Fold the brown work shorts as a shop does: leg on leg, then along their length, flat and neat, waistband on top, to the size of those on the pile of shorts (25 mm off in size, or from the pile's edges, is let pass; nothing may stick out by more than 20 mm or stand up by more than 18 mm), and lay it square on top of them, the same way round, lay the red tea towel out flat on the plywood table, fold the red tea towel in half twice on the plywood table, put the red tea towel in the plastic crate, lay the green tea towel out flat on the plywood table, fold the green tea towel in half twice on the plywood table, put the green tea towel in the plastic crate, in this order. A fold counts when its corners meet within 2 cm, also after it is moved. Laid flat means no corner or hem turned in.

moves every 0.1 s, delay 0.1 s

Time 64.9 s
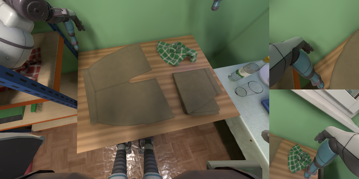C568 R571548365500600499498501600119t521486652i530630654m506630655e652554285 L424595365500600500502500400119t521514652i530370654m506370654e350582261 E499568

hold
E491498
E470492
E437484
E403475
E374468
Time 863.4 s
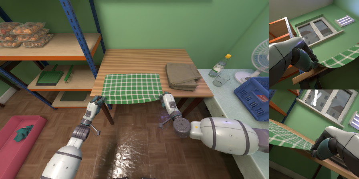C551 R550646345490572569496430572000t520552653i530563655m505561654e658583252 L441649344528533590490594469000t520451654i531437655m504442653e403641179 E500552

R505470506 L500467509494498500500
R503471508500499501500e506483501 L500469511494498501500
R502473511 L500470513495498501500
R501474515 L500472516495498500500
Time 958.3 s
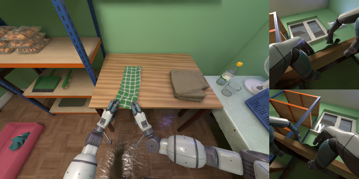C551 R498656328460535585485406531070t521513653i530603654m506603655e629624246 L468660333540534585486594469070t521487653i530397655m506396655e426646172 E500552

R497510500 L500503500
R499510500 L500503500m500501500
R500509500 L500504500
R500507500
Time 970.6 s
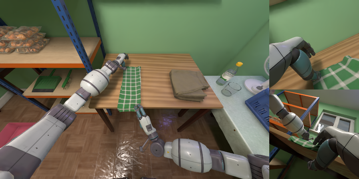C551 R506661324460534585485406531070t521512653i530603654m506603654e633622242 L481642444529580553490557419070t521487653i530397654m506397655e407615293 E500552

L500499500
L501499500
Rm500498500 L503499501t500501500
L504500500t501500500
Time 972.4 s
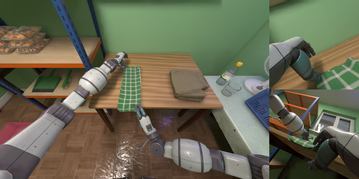C551 R506661324460534585485406531071t521512653i530603654m506603655e633622242 L478640446529580553489558419070t521487653i530397654m506397655e406613295 E500552

L495504501
L498504501
L500504500
L500504500
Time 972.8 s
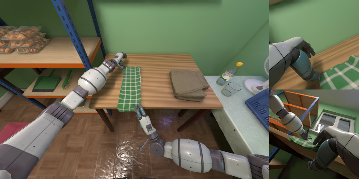C551 R506661324460534585485406531071t521512653i530603654m506603655e633622242 L476641447529580553489558419070t521487653i530397654m506397655e405612295 E500552

hold
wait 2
L501501501
L503501501
L505501502
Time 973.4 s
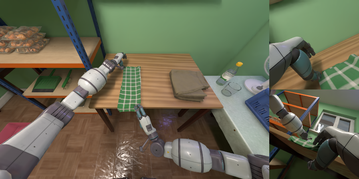C551 R506661324460534585485406531071t521512653i530603654m506603655e633622242 L476642447529580553489558419070t522487653i530397654m506397655e406612295 E500552

L506501502
L507501503
L506501503t500501500
L505500502
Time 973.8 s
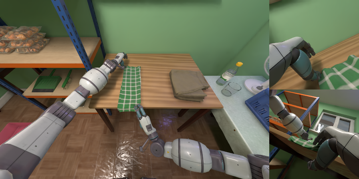C551 R506661324460534585485406531071t521512653i530603654m506603655e633622242 L478642448529580553489557419069t522486653i530397654m506397655e407612296 E500552

L504500502
Lt499502500
hold
Rm500498499 L500501500
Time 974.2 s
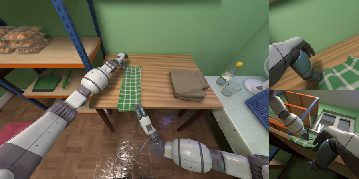C551 R506661324460534585485406531071t521512653i530603654m506603655e633622242 L480642448529580553489557419069t521487653i530397654m506397655e409612297 E500552

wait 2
L499496501t500502500
Rm500498500 L499490500
L500487500t500501500
L504489499t500499500
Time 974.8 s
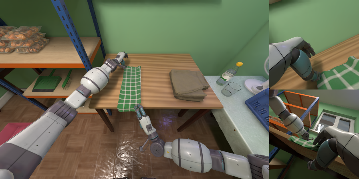C551 R506661324460534585485406531071t521512653i530603654m506603654e633622242 L480641448529580553489557419071t521488653i530397654m506397655e408612296 E500552

L510492498
L517494497e509504501
Rm500498500 L523496496501500500500e513506500
L526497496e517508499
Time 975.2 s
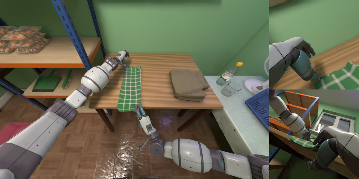C551 R506661324460534585485406531071t521512653i530603654m506603654e633622242 L483637447529580553489558419070t521488653i530397654m506397655e410612297 E500552

L525499495e518509499
L524500496e517508499
L522502496e517507499
Rm500498500 L522503497e518507500
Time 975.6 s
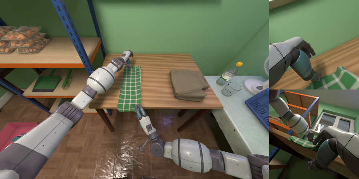C551 R506661324460534585485406531071t521512653i530603654m506603654e633622242 L493636446529579554489558419070t521488653i530397654m506397655e416615297 E500552

L522505497e518507499
L521507498e517507499
L517507498e515505499
L513508498e512505498
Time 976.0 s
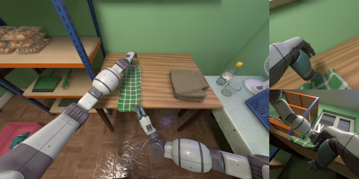C551 R506661324460534585485406531071t521512653i530603654m506603654e633622242 L502637445529579554489558419070t521488653i530397654m506397655e424618297 E500552

L509507499e509504498
L505508499e506504498
L502505500e503502498
Rm500498500 Le501501499
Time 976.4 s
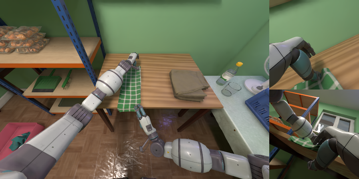C551 R506661324460534585485406531071t521512653i530603654m506603654e633622242 L506641444529579554489558419070t521488653i530397654m506397655e427620296 E500552

L500500500
hold
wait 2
L500499500
L502499500
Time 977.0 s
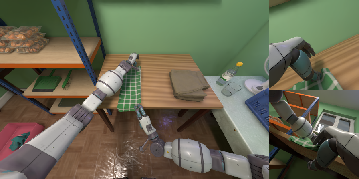C551 R506661324460534585485406531071t521512653i530603654m506603654e633622242 L506641444529579554489558419070t521488653i530397654m506397655e428620296 E500552

L504499501
L506500501
L506500501
L507500501
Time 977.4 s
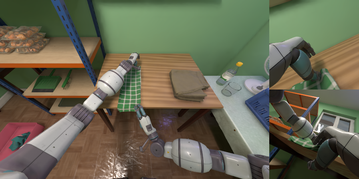C551 R506661324460534585485406531071t521512653i530603654m506603654e633622242 L508641444529579554489558419070t521488653i530397654m506397655e429620296 E500552

L507500501
L507500501
L506500501
L504500501
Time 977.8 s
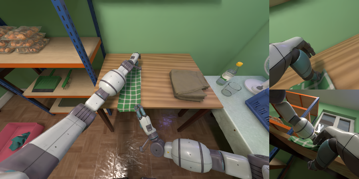C551 R506661324460534585485406531071t521512653i530603654m506603654e633622242 L511641445529579554489558419070t521488653i530397654m506397655e431620297 E500552

L503500500
hold
hold
hold
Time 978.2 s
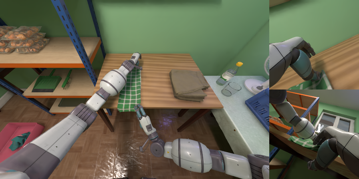C551 R506661324460534585485406531071t521512653i530603654m506603654e633622242 L512640445529579554489558419070t521488653i530397654m506397655e433620297 E500552

R500498500 L496498500
R500496500 L492495500
R500494499 L487493500
R500494499m500501500 L484494500500500499500e484496500
R500495499 L481497499e482496499
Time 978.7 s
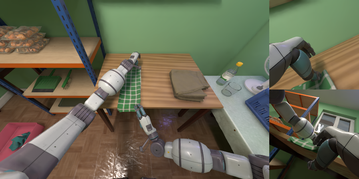C551 R506659324460534585485406531070t521512653i530603654m506602654e633621242 L509639445529579554489558419070t521488653i530397654m506397655e430619297 E500552

R500496499 L480498499e482497498
R500497498m500501500 L481499498e483498497
R500498498 L480499498e482499497
R500498498 L480500498e483498496
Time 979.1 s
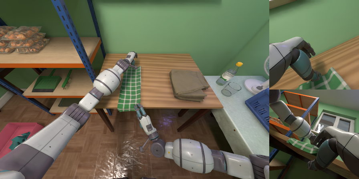C551 R506658323460534585485406531070t521512653i530603654m506603654e634621242 L501638444529579554490558419070t521488653i530397654m506397655e423618296 E500552

R500499498 L480501498e483498496
R500498498 L481500499e484497496
R500499498 L481503499e484498496
R500499498 L482504499e486498496
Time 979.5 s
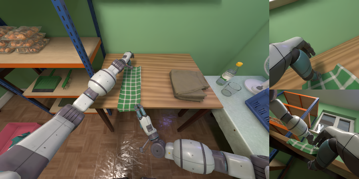C551 R506657323460534585485406531070t521512653i530603654m506603654e634620241 L493638443529579554490558420070t521488653i530397654m506397655e416618294 E500552

R500499498 L484505499e488498496
L487504499e491499497
L491503500e494499498
L495502500e496499499
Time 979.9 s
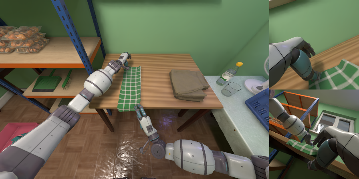C551 R506657322460534585485406531070t521512653i530603654m506603654e635620241 L487640443529579554490558420070t521488653i530397654m506397655e411617293 E500552

R500500500 Le498499500
hold
hold
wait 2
L500501500
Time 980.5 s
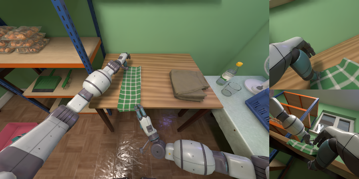C551 R506657322460534585485406531070t521512653i530603654m506603654e635620241 L485640443529579554490558419070t521488653i530397654m506397655e410617293 E500552

hold
L500501500
L500501500
hold
L500501500
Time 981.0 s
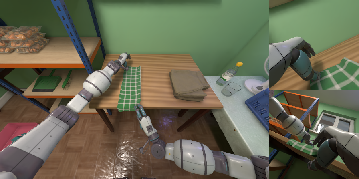C551 R506657322460534585485406531070t521512653i530603654m506603654e635620241 L485640443529579554490558419070t521488653i530397654m506397655e410617293 E500552

L500500500
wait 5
L500501500
L500502500
L500502500
hold
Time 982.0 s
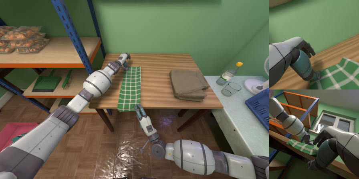C551 R506657322460534585485406531070t521512653i530603654m506603654e635620241 L485641443529579554490558419070t521488653i530397654m506397655e411617293 E500552

hold
L502500501
L503500501
L504500501
L504500501
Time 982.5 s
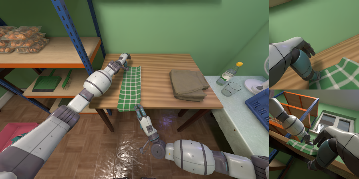C551 R506657322460534585485406531070t521512653i530603654m506603654e635620241 L486641443529579554490558419070t521488653i530397654m506397655e411617293 E500552

L504500501
L503500501
L502500501
hold
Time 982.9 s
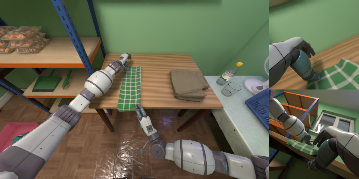C551 R506657322460534585485406531070t521512653i530603654m506603654e635620241 L487641444529579554490558419070t521488653i530397654m506397655e413617293 E500552

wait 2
L500501500
hold
L500501500
hold
L502501500
L503500501
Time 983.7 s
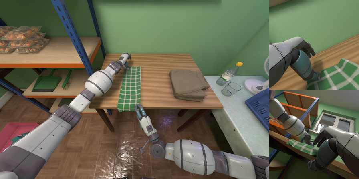C551 R506657322460534585485406531070t521512653i530603654m506603654e635620241 L488641444529579554490558419070t521488653i530397654m506397655e413617293 E500552

L504500502
L504500502
L503501501
L502500501
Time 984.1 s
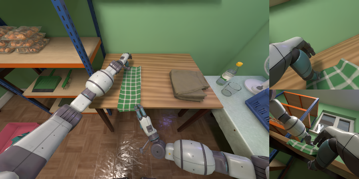C551 R506657322460534585485406531070t521512653i530603654m506603654e635620241 L489641444529579554490558419070t521487653i530397654m506397655e414617294 E500552

hold
hold
hold
L499495500t500496500i500504500m500504500
L498491500t500493500i500507500m500507500
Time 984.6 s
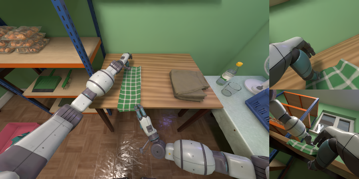C551 R506657322460534585485406531070t521512653i530603654m506603654e635620241 L490641445529579554490558419070t521487653i530397654m506397655e415617294 E500552

L496488500499499501500t500490500i500510500m500510500
L495490499497498501500t500489500i500511500m500511500
L494492499495496502500t500490500i500511500m500511500
L493496498492495504500t500491500i500510500m500506500
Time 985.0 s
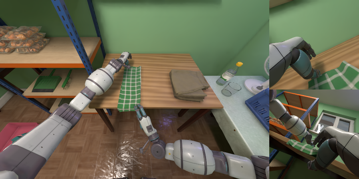C551 R506657322460534585485406531070t521512653i530603654m506603654e635620241 L488638444528580553491557418050t521478653i530408654m506408655e413616295 E500552

L492499497490494505500t500492500i500504500m500506500
L490498496489494505500t500497500i500503500
L489500493489494505500t500501500i500499500m500501500
L488499493490494505500t501494498i500506499m500503499
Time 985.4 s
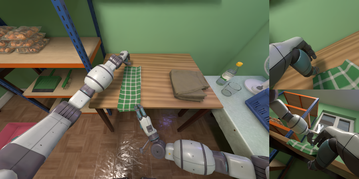C551 R506657322460534585485406531070t521512653i530603654m506603654e635620241 L484637443520588544494546411031t521468653i530416654m506416655e413614297 E500552

L488500492490494505500t500499500i500501500m500501500
L489499492489494505500t500496500i500502500m500502500e498489509
L490500492489494506500t501490498i500505499m500504499
L491500493489494506500t499500500i500499500m500500499
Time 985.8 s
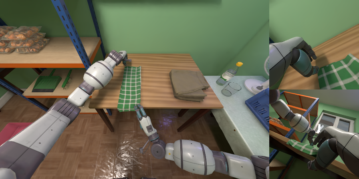C551 R506657322460534585485406531070t521512653i530603654m506603654e635620241 L479637439510594532499532405027t522466653i530419654m506418655e412610300 E500552

L493501494489494505500t500503501m500498500
L495501495490494505500
L497502496490494503500
L499506496489493502500t500501500
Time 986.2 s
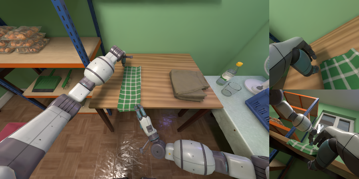C551 R506657322460534585485406531070t521512653i530603654m506603654e635620241 L476638436501598518506518402027t522465653i530418654m506418654e414607304 E500552

L499508497490493500500
L501509498492494500500
L500509498493495500500
L501507499495496500500
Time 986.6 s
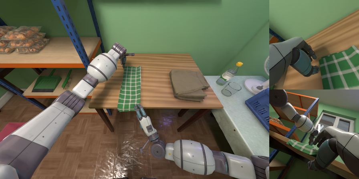C551 R506657322460534585485406531070t521512653i530603654m506603654e635620241 L475641434499600505514505401028t522466653i530418654m506418654e419604307 E500552

hold
L500502500
L500500500500500500500
hold
L500500500
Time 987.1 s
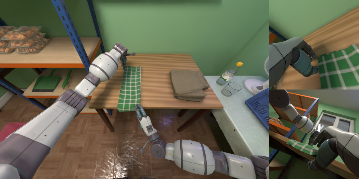C551 R506657322460534585485406531070t521512653i530603654m506603654e635620241 L476643433500600500518500402028t522466653i530418654m506418654e422604308 E500552

L500504500500501500500
L501508500
L501510500499501499500
L502509500499501499500
L501506500
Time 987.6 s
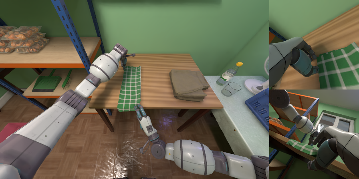C551 R506657322460534585485406531070t521512653i530603654m506603654e635620241 L476645433500600500517500401028t522466653i530418654m506418654e422604308 E500552

L501503500500501500500
L500500500
hold
L500501500
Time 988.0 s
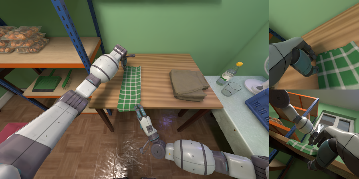C551 R506656322460534585485406531070t521512653i530603654m506603654e635620241 L476647433500600499516499401028t522466653i530418654m506418654e423605308 E500552

L500503500
L500506500
L500507500
L500507500
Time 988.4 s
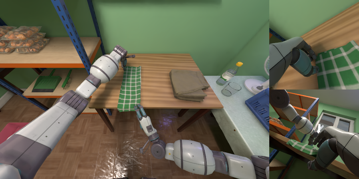C551 R506657322460534585485406531070t521512653i530603654m506603654e635620241 L476648433500600499516499401028t522466653i530418654m506418654e423605307 E500552

L500506500
hold
L500505500i500500501
Lt500501500
hold
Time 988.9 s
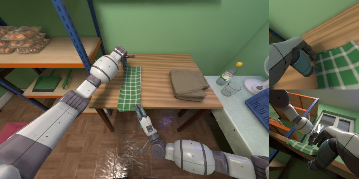C551 R506657322460534585485406531070t521512653i530603654m506603654e635620241 L476648434501600499516499401028t521466653i530418654m506418654e423605308 E500552

hold
Lt500499500i500502500m500501500
L500504499t500496500i500506500m500505500
L500504498
L500504497t500496500i500507499m500505500
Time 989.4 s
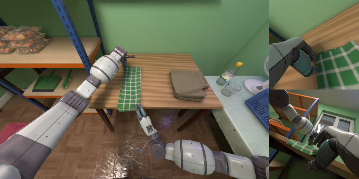C551 R506657322460534585485406531070t521512653i530603654m506603654e635620241 L476648434501600500516500401026t521465653i530420655m506419654e423605308 E500552

L500504497t500496500i500507499m500505500
L500504497t500496500i500506500m500505500
L500504497t500496500i500504500m500505500
L500504497t500496500i500505500m500505500
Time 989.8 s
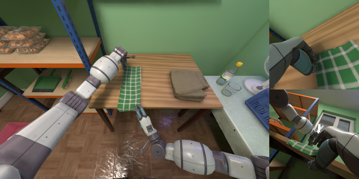C551 R506656322460534585485406531070t521512653i530603654m506603654e635620241 L476648433501600500516500401013t521460653i530428655m506426654e422606307 E500552

L500504497t500496500i500506500m500505500
L500504497t500496500i500506500m500505500
L500504496t500496500i500507499m500505500
Lt500495500i500507499m500505500
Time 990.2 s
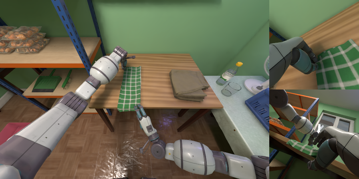C551 R506656322460534585485406531070t521512653i530603654m506603654e635620241 L477648432501600500516500401004t522456653i530432655m506432655e422607306 E500552

L500504498t500495500i500503499m500505500
L500504498t500494500m500504500
Lt500498500i500504499m500500499
Lt501485495i499514495m500504498
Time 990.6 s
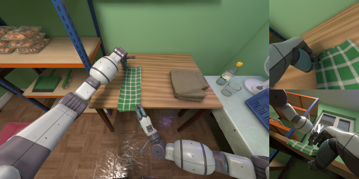C551 R506656322460534585485406531070t521512653i530603654m506603654e635620241 L477648431501600500516500401000t521453654i530433656m506438655e422607306 E500552

Lt503472488i499524490m500508495
Lt505462482i498530486m501511494
hold
hold
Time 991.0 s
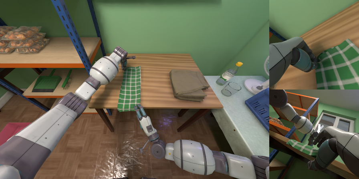C551 R506656322460534585485406531070t521512653i530603654m506603654e635620241 L477648431501600500516500401000t521452654i528434656m506443652e421607306 E500552

Lt505464483m500506497
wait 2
Li497528487
L500502500
L500499501m500506497
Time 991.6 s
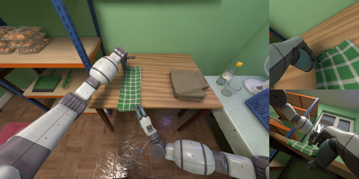C551 R506656322460534585485406531070t521512653i530603654m506603654e635620241 L477648431501600500516500401000t521451653i531436655m506444651e421607306 E500552

L501495501t505463483
L502491501
L503487501
L503486500
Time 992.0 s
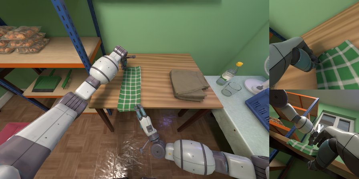C551 R506656322460534585485406531070t521512653i530603654m506603654e635620241 L477646430500600499516499401000t520450653i531438655m505445652e422606306 E500552

L503486500
L504487500
L504488500
L505490499
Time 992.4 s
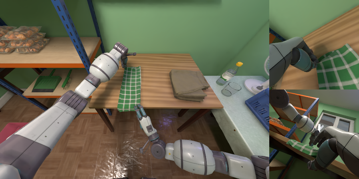C551 R506656322460534585485406531070t521512653i530603654m506603654e635620241 L478641431500600500516500401000t520450653i531438655m505445652e422605307 E500552

L504492499
L504493499
L503495500
hold
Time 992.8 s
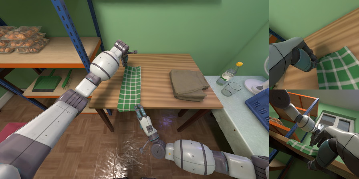C551 R506656322460534585485406531070t521512653i530603654m506603654e635620241 L480637430500600499516499401000t520450653i531438655m505445652e423604308 E500552

hold
hold
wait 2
L503497499
L507493499501500500500
